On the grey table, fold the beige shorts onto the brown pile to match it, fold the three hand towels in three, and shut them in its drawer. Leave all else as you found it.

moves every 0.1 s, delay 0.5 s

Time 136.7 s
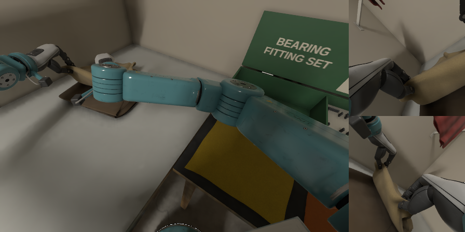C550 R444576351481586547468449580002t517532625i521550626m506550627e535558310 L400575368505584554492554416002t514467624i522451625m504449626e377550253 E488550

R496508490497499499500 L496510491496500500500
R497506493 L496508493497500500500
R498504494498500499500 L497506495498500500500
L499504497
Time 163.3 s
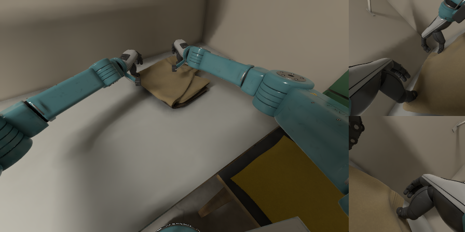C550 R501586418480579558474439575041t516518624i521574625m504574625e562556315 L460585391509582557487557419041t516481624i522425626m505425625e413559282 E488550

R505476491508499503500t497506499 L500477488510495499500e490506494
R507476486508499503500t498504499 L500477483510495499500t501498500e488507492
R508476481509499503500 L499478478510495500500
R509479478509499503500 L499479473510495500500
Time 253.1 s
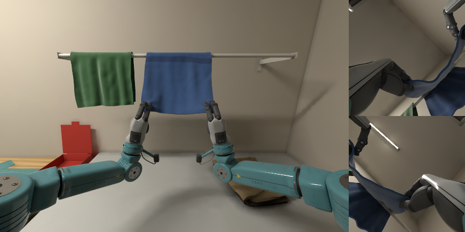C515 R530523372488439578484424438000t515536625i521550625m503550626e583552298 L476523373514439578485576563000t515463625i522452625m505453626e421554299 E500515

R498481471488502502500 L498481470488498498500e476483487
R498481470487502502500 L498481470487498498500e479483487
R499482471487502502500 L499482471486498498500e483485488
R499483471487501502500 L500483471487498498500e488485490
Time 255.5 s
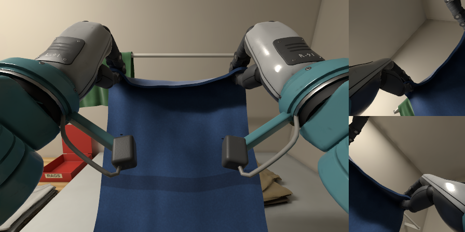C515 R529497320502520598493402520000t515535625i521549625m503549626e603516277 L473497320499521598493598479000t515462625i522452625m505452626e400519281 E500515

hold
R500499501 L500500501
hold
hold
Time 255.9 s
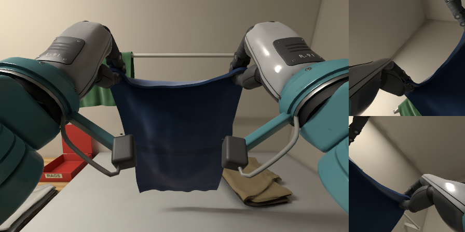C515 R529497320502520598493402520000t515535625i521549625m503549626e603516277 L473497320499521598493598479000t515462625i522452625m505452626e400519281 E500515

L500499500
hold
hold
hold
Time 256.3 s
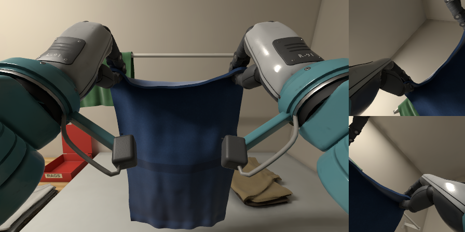C515 R529497320502520598493402520000t515535625i521549625m503549626e603516277 L473497320499521598493598479000t515462625i522452625m505452626e400519281 E500515

hold
hold
hold
hold
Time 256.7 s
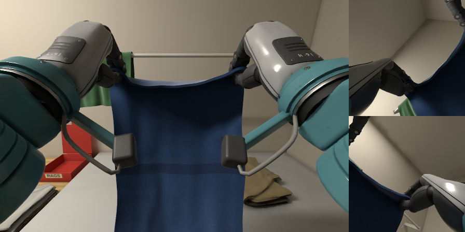C515 R529497320502520598493402520000t515535625i521549625m503549626e603516277 L473497320499521598493598479000t515462625i522452625m505452626e400519281 E500515

hold
hold
hold
hold
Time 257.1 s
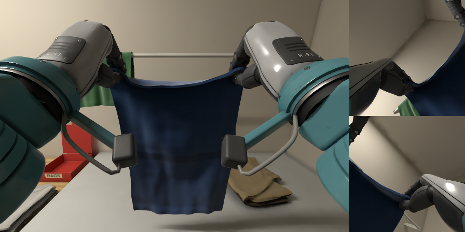C515 R529497320502520598493402520000t515535625i521549625m503549626e603516277 L474497320499521598493598479000t515462625i522452625m505452626e400519281 E500515

hold
hold
hold
B501500500
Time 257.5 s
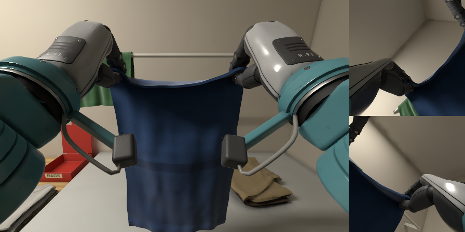C515 R529497320502520598493402520000t515535625i521549625m503549626e603516277 L474497320499521598493598479000t515462625i522452625m505452626e400519281 E500515

B510499500
B525497500
B538496500
B545495499
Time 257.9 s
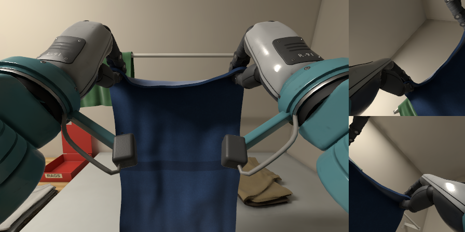C515 R529497320502520598493402520000t515535625i521549625m503549626e603516277 L474497320499521598493598479000t515462625i522452625m505452626e400519281 E500515

B544495499
B534497500
B518499500
R499498496
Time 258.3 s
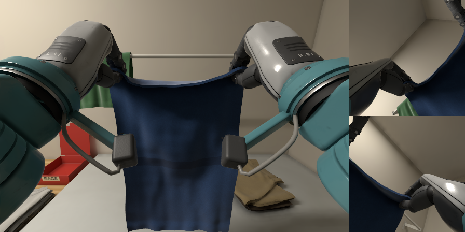C515 R529497320502520598493402521000t515535625i521549625m503549626e602516275 L474497320499521598493598479000t515462625i522452625m505452626e400519278 E500515

hold
hold
hold
hold
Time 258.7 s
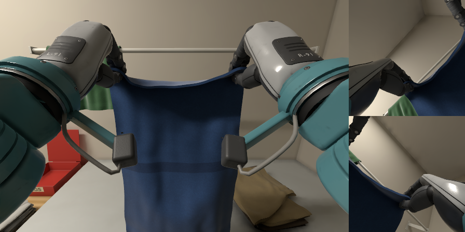C515 R529497320502521598493402521000t515535625i521549625m503549626e603516276 L473497320499521598493597479000t515462625i522452625m505452626e400519280 E500515

hold
hold
hold
hold
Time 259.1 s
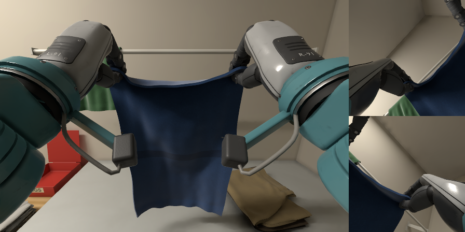C515 R529497320502520598493402520000t515535625i521549625m503549626e603516277 L474497320499521598493598479000t515462625i522452625m505452626e400519281 E500515

hold
R500501505 L500501505
R501503512499500500500 L500503512499500500500
R502505519 L500505519
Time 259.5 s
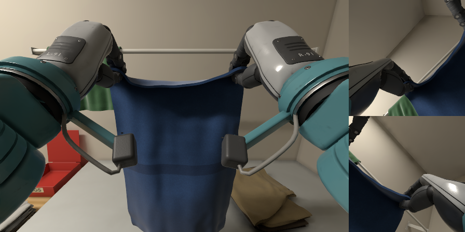C515 R529497320502520598493402520000t515535625i521549625m503549626e603516277 L474497320499521598493598479000t515462625i522452625m505452626e400519281 E500515

R502506523498500501500 L501506523498500499500
R502507527498500501500e502509504 L501507527498500499500
R502508530498500501500e502509504 L501507530498500499500
R502507532498500501500e501510505 L500508532498500499500
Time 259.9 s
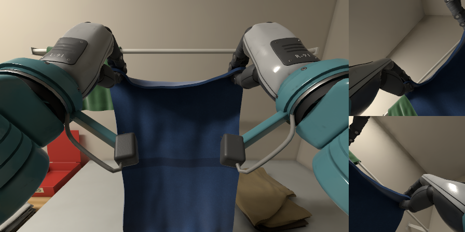C515 R529497322502521598493402521000t515535625i521549625m503549626e603517278 L474497323499521598493597479000t515462625i522452625m505452626e400520282 E500515

R502508534497500501500e500510506 L501508533498500499500e501508504
R501508534e498509506 L501508533498500500500e503506505
R501507533498500501500e497508506 L500507533498500500500e503507506
R501507533498499501500e496508506 L500507533498500499500e504508507
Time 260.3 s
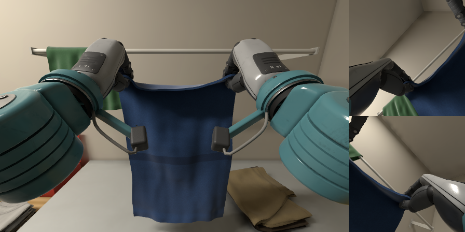C515 R530501335502524597495403524000t515535625i521549625m503549626e604521280 L474501336499525597495597475000t515462625i522452625m505452626e400524284 E500515

R501507534498499501500 L500507534498500499500e505507506
R501507534497500500500 L500507534498500499500
R501506533497500500500 L500507533498500499500
R500506533498500501500 L500507533497500500500
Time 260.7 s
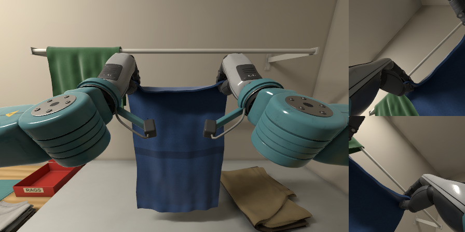C515 R530504348502527596496404527000t515535625i521549625m503549626e603525283 L474504348499527596495596473000t515462625i522452625m505452626e401528286 E500515

R500506533498500501500e490504508 L500506533497500500500e509503506
R500506533498500500500e489502508 L500506533498500500500e510502506
R500506533498500500500e488503508 L500505533498500500500e512504507
R500506534498500500500e486504509 L500506534498500500500e514502507
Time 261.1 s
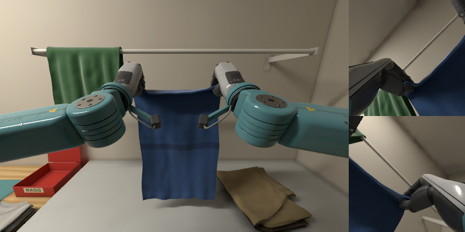C515 R531507365501532595496405532000t515535625i521549625m503549626e600528286 L474507365499531595497595469000t515462625i522452625m505452626e404531289 E500515

R501506534498500500500e485504509 L500505534498500500500
R500505533498500500500e484502508 L500505533498500500500
R500505533498500500500 L500505533498500500500
R500504531498500500500 L500505531498500500500
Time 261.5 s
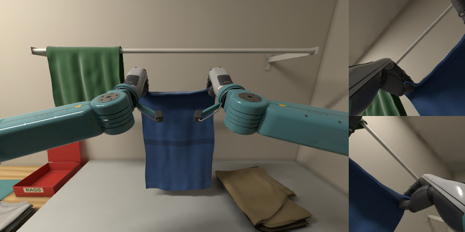C515 R531510377501534594497406534000t515535625i521549625m503549626e595530290 L474510377498534594496594466000t515462625i522452625m505452626e409532292 E500515

R500504528498500500500 L500504528498500500500
R500503523498500500500 L500502523
R500502519 L500502519499500499500
R500501514499500500500 L500502514
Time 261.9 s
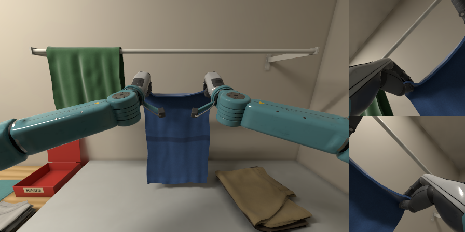C515 R531512394502538593497407538000t515535625i521549625m503549626e587531293 L474513394498538592497592462000t515462625i522452625m505452626e416533295 E500515

R500501510 L500501510499500500500
R500500505 L500500505
hold
R500500500
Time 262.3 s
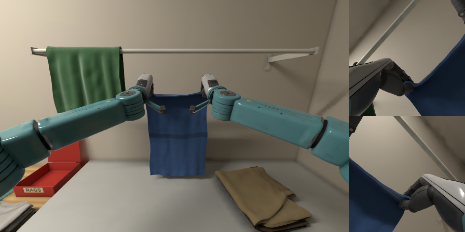C515 R531514404502540592497408540000t515535625i521549625m503549626e580532296 L474514403499540592497592460000t515462625i522452625m505452626e424535298 E500515

hold
hold
hold
hold
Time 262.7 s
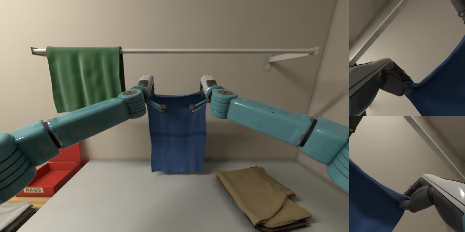C515 R531514406501541591497409541000t515535625i521549625m503549626e577533297 L474514405498541591497591459000t515462625i522452625m505452626e427535298 E500515

hold
hold
R500500499
hold
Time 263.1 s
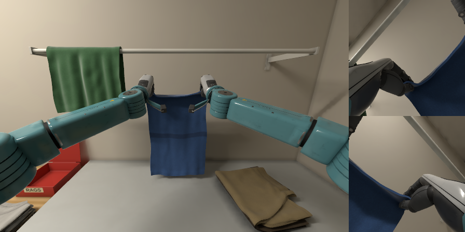C515 R531514406501541591497409541000t515535625i521549625m503549626e577533297 L474514405498541591497591459000t515462625i522452625m505452626e427535298 E500515

hold
hold
hold
E500508
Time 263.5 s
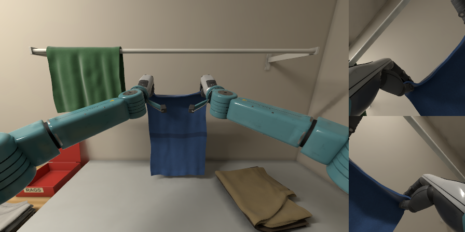C515 R530514405501541591497409541000t515535625i521549625m503549626e577533297 L474514405498541591497591459000t515462625i522452625m505452626e427535298 E500515

E500532
E500564
E500589
E500597
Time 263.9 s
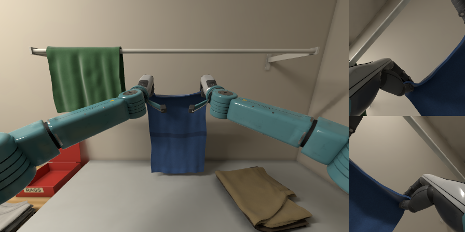C515 R530514405501540591497409541000t515535625i521549625m503549626e578533297 L474514405498541591497591459000t515462625i522452625m505452626e427535298 E500515

E500583
E500553
hold
hold
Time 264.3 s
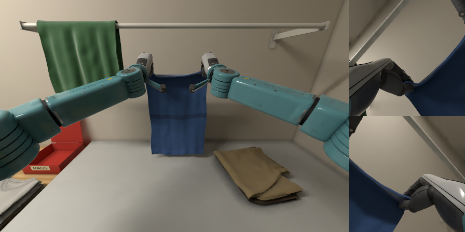C531 R530508406501540591497409541000t515535625i521549625m503549626e577527298 L474508406498541591497591459000t515462625i522452625m505452626e426529299 E500531

hold
hold
hold
hold
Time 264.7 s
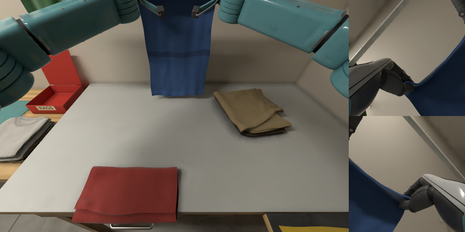C544 R530503408501540591497409541000t515535625i521549625m503549626e577522300 L474504408498541591497591459000t515462625i522452625m505452626e426524301 E500544

hold
hold
hold
hold
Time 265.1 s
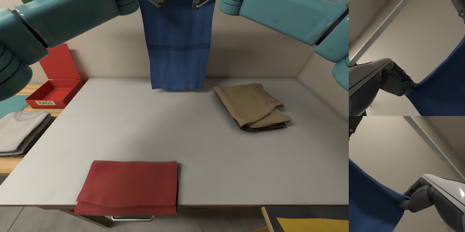C545 R530503408501540591497409541000t515535625i521549625m503549626e577522300 L474503408498541591497591459000t515462625i522452625m505452626e426524301 E500545

hold
R500501496 L500501496
R500502492 L500502492
R501502489499500501500e511498496 L500502488499500499500e489498497
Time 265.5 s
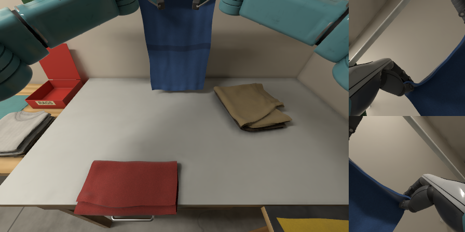C545 R530503408501540591497409541000t515535625i521549625m503549626e577522300 L474503408498541591497591459000t515462625i522452625m505452626e426524301 E500545

R500503486e512496495 L500503486e487497496
R500504482499500501500 L499504483499500499500
R500506480498500501500 L500506481498500499500
R500506480498500502500 L500506479498500498500
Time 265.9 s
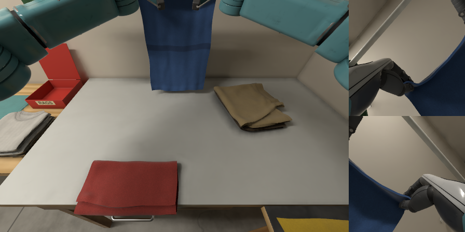C545 R530504406501540591497409540000t515535625i521549625m503549626e579522300 L474504406498541591497591459000t515462625i522452625m505452626e425524300 E500545

R500506480498500502500 L500506479498500498500
R500506479498500501500 L500507479498500499500
R500507479497500500500e512497494 L500507479497500500500e488498495
R500507479497500500500e511496494 L500507480497500500500e489497495
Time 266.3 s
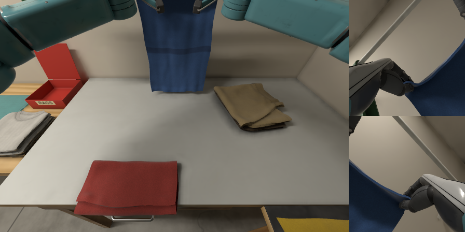C545 R530506399500542591498409542000t515535625i521549625m503549626e585521298 L474506399499542591499591458000t515462625i522452625m505452626e419524299 E500545

R500506479497500500500e510497494 L500506479497500500500e489498495
R500508480497500500500e510499495 L500508480497500500500e490498495
R500508480497500500500 L500507480497500500500e491500496
R500509480496500500500 L500509480496500500500e493501497
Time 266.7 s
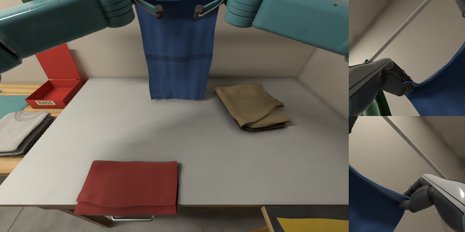C545 R530509389499545589500411545000t515535625i521549625m503549626e591522295 L474509389500545589500589455000t515462625i522452625m505452626e413525297 E500545

R500509481496500500500 L500509481496499500500e494499497
R500510482495500500500 L500510482496500500500
R500511482495500500500 L500511482495500500500
R500511482495500500500 L499512482494500500500
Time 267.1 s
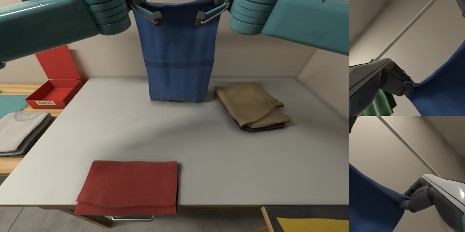C545 R530513380499549587500413549000t515535625i521549625m503549626e595521293 L474512380500549587500587451000t515462625i522452625m505452626e408524295 E500545

R500513483495500500500 L500513483495500500500
R500513483495501500500 L500513483495500500500
R500513483494501499500 L500513483495500500500
R500513483494500499500e504497496 L500513483494500500500e496497497
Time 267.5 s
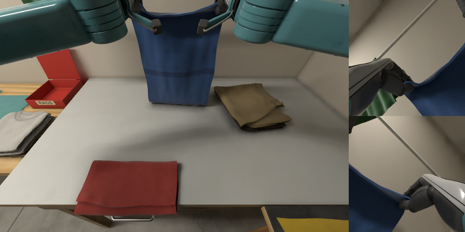C545 R530517372499554584500416554000t515535625i521549625m503549626e599521291 L474517372500554584500584446000t515462625i522452625m505452626e405524293 E500545

R500513484493500500500e505496496 L500513484493499500500
R500513484492500500500e504496497 L500513484492499501500
R500513484492500500500 L500514484492500501500
R500513484492500500500 L500513484492500500500
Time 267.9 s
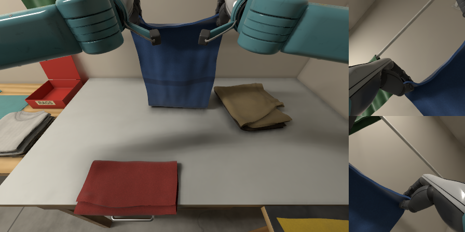C545 R530522365500560580500420560000t515535625i521549625m503549626e601522290 L474522365500560580500580440000t515462625i522452625m505452626e403526292 E500545

R500513484492500500500 L500513484492500500500
R500514484492500500500 L500513484492500500500
R500514484492500500500 L500514484491500500500
R500514484492500500500 L500514484491500500500
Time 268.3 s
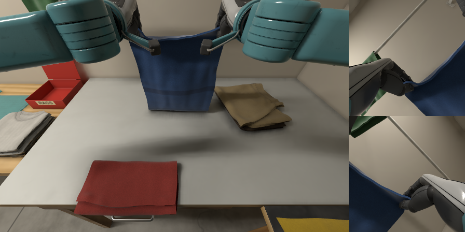C545 R530529357500569573500427569000t515535625i521549625m503549625e602521288 L474529357500569573500573431000t515462625i522452625m505452626e402525292 E500545

R500514485491500500500 L500514485492500500500
R500514485491501500500 L500514485492500500500
R500514485492501500500 L500514485492500500500
R499514484492500500500e501498499 L500514484492500500500e499498499
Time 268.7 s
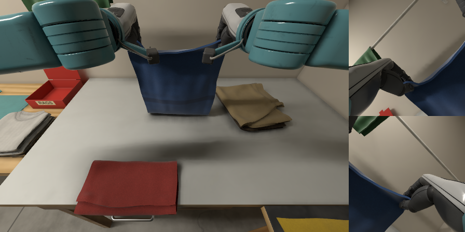C545 R530535349499577564499436577000t515535625i521549625m503549625e603521288 L474535349500577564500564423000t515462624i522452625m505452626e401525291 E500545

R500514485492500500500e501498499 L500514485492500500500
R500514485492500500500e502498499 L500514485492500500500
R500515485492500500500e501501500 L500515485491499500500
R500515485491500500500 L501515485491500500500
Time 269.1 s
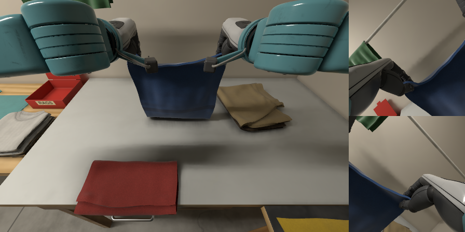C545 R530542342500584554500446584000t515535625i521549625m503549625e604522288 L474542342500584554500554416000t515462624i522453625m505452627e401526291 E500545

R500515485491500500500 L501515485491500501500
R500514486491500500500 L500515486491500501500
R500515486491500500500 L500515486491500500500
R500515486491500500500 L500515486491500500500
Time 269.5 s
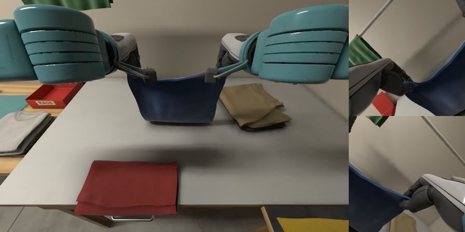C545 R530548335500590544500456590000t515535625i521549625m503549625e604522287 L474548335500590544501544410000t515462624i522453625m505452627e401526291 E500545

R500515486491500500500 L500515486491500500500
R500515486491500500500 L500515485491500500500
R500515485491500500500 L500515486491500500500
R500516485491500499500 L500516486491500500500e499497499
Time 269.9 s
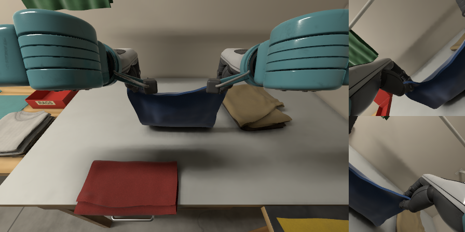C545 R530554330499594534500466594000t515535625i521549625m503548625e604523288 L474554329500594534500534406000t514461624i522453625m505452627e401528292 E500545

R500516486491500499500 L500516486491500500500e498491497
R499516486491500500500 L499515486491500500500
R500516486491500500500 L500516486491500500500
R500516487491500500500 L500517487491500500500
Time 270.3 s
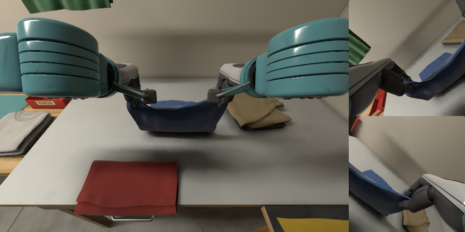C545 R530561323499598521500479598000t515535625i521549625m503548625e604525288 L474561323500598521500521402000t514461624i522453625m505452627e401530292 E500545

R500516487491500500500 L500516487491500500500
R500516487491500500500e501505501 L500516486491500500500
R500516487491500500500e501502500 L500516486491500500500
R500515488492500500500e502503500 L500515488491500500500
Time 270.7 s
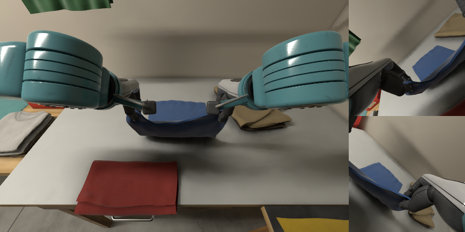C545 R530569315500600506500494600000t515535625i521549625m503548625e604527289 L474569315500600507500507400000t514461624i522453625m505452627e401530292 E500545

R500514489492500500500e501507501 L500513489492500500500
R500512490493500500500 L500512491494500500500
R500509492495500500500 L500510493495500500500
R500507494496500500500 L500508494496500500500
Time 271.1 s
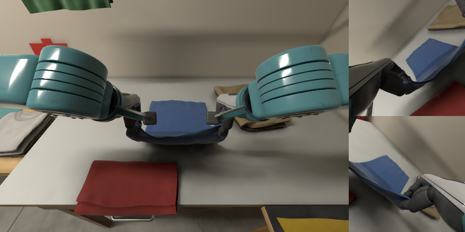C545 R530575310500600495500505600000t515535625i521549625m503548625e604529289 L474575310500600495500495400000t514461624i522453625m505452627e401533293 E500545

R500505496 L500505496497500500500
R500503498 L500503498
R500501499499500500500
R500500500
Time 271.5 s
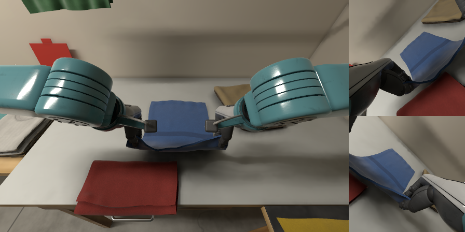C545 R531580305500599485500515599000t515535625i521549625m503548625e604532290 L474580305500599486500486401000t514461624i522453625m505452627e401536293 E500545

hold
hold
R501501502499500500500 L501501503498500500500
R503503505498500500500 L502502507497500500500
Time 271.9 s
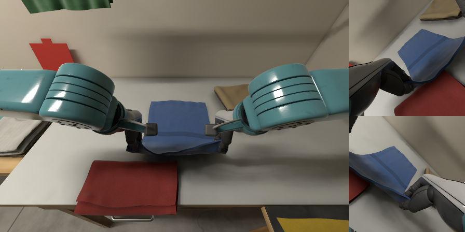C545 R531582304500598483500517598000t515535625i521549625m503548625e604533290 L474582304500599483500483401000t514461624i522453625m505452627e401537293 E500545

R505504508496500500500 L503504511496500500500
R507505510495500500500 L503505513496500500500
R507506512495500500500 L503506516495500500500
R506508514494500500500 L504507518494500500500
